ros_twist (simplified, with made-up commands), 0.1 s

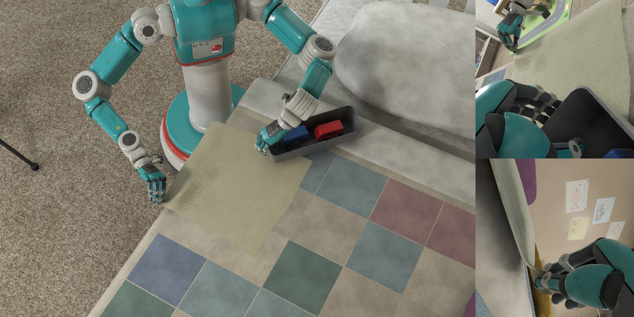R 517 -222 19, 79 -8 -61, 55 54 64, 0, tips 12 29 83, 15 34 83, 2 31 84, -8 29 80, -18 30 72. L 454 76 45, 0 0 -100, -7 100 0, 29, tips 10 -11 82, 14 -50 83, 3 -51 82, -8 -51 80, -18 -52 72. Camera 1257 -161 1308, -52 10 -85, 26 97 -5

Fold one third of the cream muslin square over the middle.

right_twist: {linear: {x: 0.000, y: 0.000, z: 0.000}, angular: {x: 0.00, y: 0.00, z: 0.00}}
right_gripper: {position: 0.000}
right_thumb: {thumb_x: 0.000, thumb_y: 0.000, thumb_z: 0.000}
right_index: {index_x: 0.000, index_y: 0.000, index_z: 0.000}
right_middle: {middle_x: 0.000, middle_y: 0.000, middle_z: 0.000}
right_ring: {ring_x: 0.000, ring_y: 0.000, ring_z: 0.000}
right_little: {little_x: 0.000, little_y: 0.000, little_z: 0.000}
left_twist: {linear: {x: 0.000, y: -0.004, z: -0.001}, angular: {x: 0.00, y: 0.00, z: 0.00}}
left_gripper: {position: 0.029}
left_thumb: {thumb_x: 0.000, thumb_y: 0.000, thumb_z: 0.000}
left_index: {index_x: 0.000, index_y: 0.000, index_z: 0.000}
left_middle: {middle_x: 0.000, middle_y: 0.000, middle_z: 0.000}
left_ring: {ring_x: 0.000, ring_y: 0.000, ring_z: 0.000}
left_little: {little_x: 0.000, little_y: 0.000, little_z: 0.000}
